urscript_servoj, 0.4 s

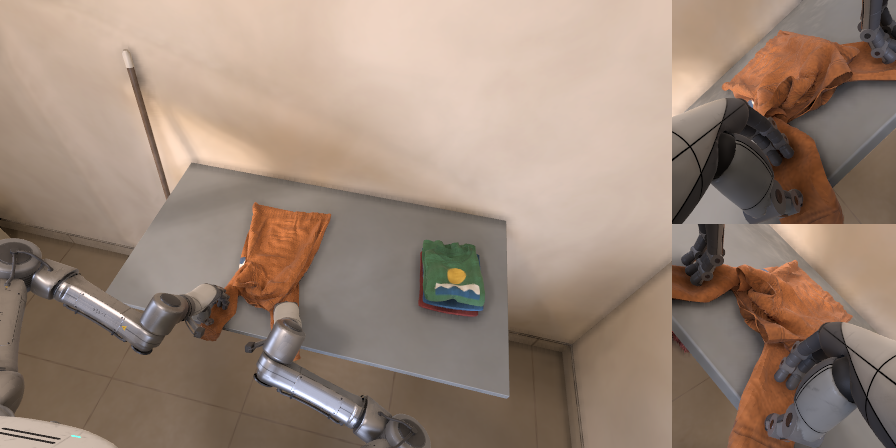R joints 34 44 -51 135 23 -87 58, 534 -124 18, 3 1 -100, 95 31 3, 37, tips 14 24 134, 25 77 135, 6 77 135, -11 78 132. L joints 76 53 -100 134 24 -73 104, 535 82 18, 3 0 -100, -98 21 -3, 37, tips 14 -24 134, 25 -77 135, 6 -77 135, -11 -78 131. Torso joints 696. Base. Camera 99 -358 1104, 60 13 -79, 23 -97 1
servoj([0.5948, 0.7759, -0.8988, 2.3537, 0.4085, -1.5190, 1.0164]) # right
rq_move(165) # right
set_thumb([0.014, 0.024, 0.134]) # right
set_index([0.025, 0.077, 0.135]) # right
set_middle([0.006, 0.077, 0.135]) # right
set_ring([-0.011, 0.078, 0.132]) # right
servoj([1.3237, 0.9185, -1.7526, 2.3380, 0.4215, -1.2697, 1.8080]) # left
rq_move(165) # left
set_thumb([0.014, -0.024, 0.134]) # left
set_index([0.025, -0.077, 0.135]) # left
set_middle([0.006, -0.077, 0.135]) # left
set_ring([-0.011, -0.078, 0.131]) # left
set_torso([0.696])
set_base([0.000, 0.000, 0.0000])

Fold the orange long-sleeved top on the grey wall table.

servoj([0.5948, 0.7743, -0.8992, 2.3451, 0.4074, -1.5123, 1.0134]) # right
rq_move(252) # right
set_thumb([0.017, 0.055, 0.125]) # right
set_index([0.023, 0.060, 0.131]) # right
set_middle([0.006, 0.067, 0.133]) # right
set_ring([-0.011, 0.071, 0.132]) # right
servoj([1.3185, 0.9137, -1.7537, 2.3271, 0.4149, -1.2649, 1.8073]) # left
rq_move(254) # left
set_thumb([0.017, -0.055, 0.124]) # left
set_index([0.023, -0.059, 0.130]) # left
set_middle([0.006, -0.068, 0.133]) # left
set_ring([-0.011, -0.072, 0.131]) # left
